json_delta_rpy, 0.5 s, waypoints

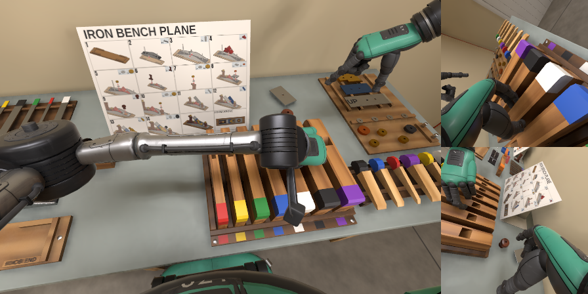R 479 -394 968, 0 0 -100, 35 94 0, 67, tips 15 -9 124, 15 103 125, 6 44 75, -10 41 66, -21 39 59. L 340 -216 876, 42 1 -91, 1 100 1, 30, tips 16 -22 125, 23 -67 126, 5 -67 125, -10 -43 56, -22 -42 51. Base. Camera 132 -10 1276, 55 -9 -83, -14 -99 2

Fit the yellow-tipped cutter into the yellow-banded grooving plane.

{"right": {"position": {"x": 17.9, "y": 24.5, "z": -5.7}, "rotation": {"roll": 0.0, "pitch": 0.1, "yaw": -2.0}, "grip": 0.59, "thumb": {"thumb_x": 0.1, "thumb_y": 5.9, "thumb_z": 0.5}, "index": {"index_x": 0.1, "index_y": -2.7, "index_z": 0.5}, "middle": {"middle_x": 0.0, "middle_y": -0.2, "middle_z": -0.7}, "ring": {"ring_x": 0.0, "ring_y": -0.3, "ring_z": 0.1}, "little": {"little_x": -0.2, "little_y": -0.3, "little_z": 0.0}}, "left": {"position": {"x": 6.5, "y": 26.5, "z": 43.0}, "rotation": {"roll": 0.0, "pitch": 1.1, "yaw": 1.1}, "grip": 0.45, "thumb": {"thumb_x": -0.9, "thumb_y": 6.0, "thumb_z": -0.2}, "index": {"index_x": 0.1, "index_y": -9.4, "index_z": 0.2}, "middle": {"middle_x": 0.6, "middle_y": -8.7, "middle_z": 0.0}, "ring": {"ring_x": 0.0, "ring_y": 3.0, "ring_z": 4.0}, "little": {"little_x": 0.0, "little_y": 1.0, "little_z": 3.0}}}
